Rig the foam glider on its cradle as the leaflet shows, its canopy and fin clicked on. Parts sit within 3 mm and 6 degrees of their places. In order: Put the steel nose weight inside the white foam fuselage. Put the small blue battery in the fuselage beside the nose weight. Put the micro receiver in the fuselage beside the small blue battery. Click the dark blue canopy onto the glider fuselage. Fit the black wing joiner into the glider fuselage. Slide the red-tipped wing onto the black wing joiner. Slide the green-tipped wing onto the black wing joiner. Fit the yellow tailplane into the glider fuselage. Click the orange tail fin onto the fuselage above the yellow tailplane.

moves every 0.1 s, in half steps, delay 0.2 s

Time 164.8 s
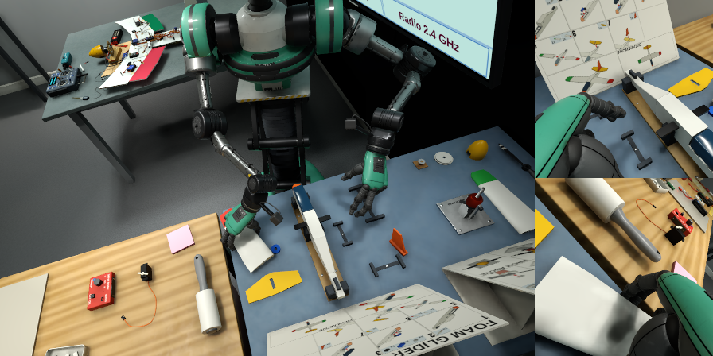C553 R451711352497600501414498449075t515502624i524592625m506592625r490540566l479539560e427667436 L533681365451587496491500600096t515513623i523398626m506394625r490460566l478461560e597654465

Rt500499500
hold
hold
R500500500
hold
hold
Rt500501500
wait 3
R500498500
R500496500
R500490500
R500484500
R500478500
R500472500
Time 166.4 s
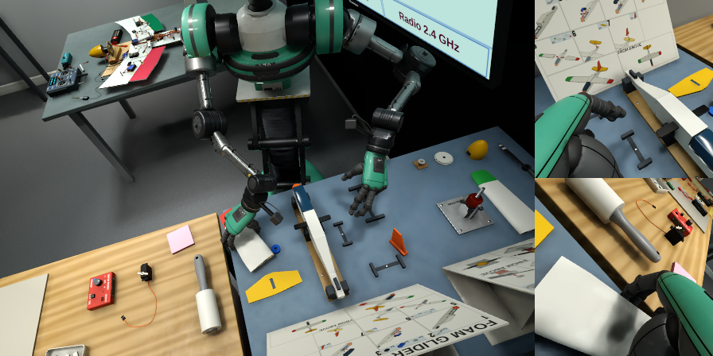C553 R451710352497600501414498449075t515502624i524592625m506592625r490540566l479539560e427666436 L533681365451587496491500600096t515513623i523398626m506394625r490460566l478461560e597654465

R498466500
R498464500
R500476500
hold
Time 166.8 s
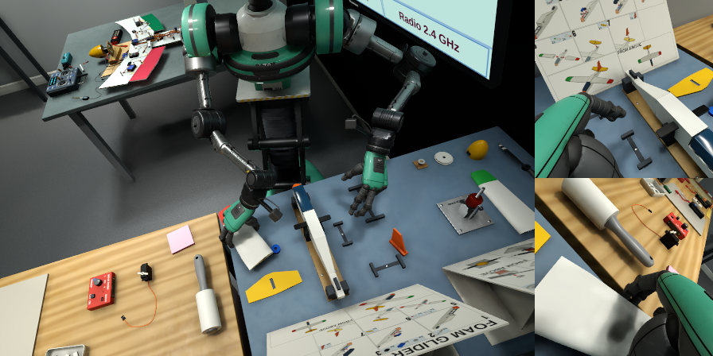C553 R451704352497600501414498449075t515502624i524592625m506592625r490540566l479539560e427665435 L533681365451587496491500600096t515513623i523398626m506394625r490460566l478461560e597654465

hold
hold
hold
hold
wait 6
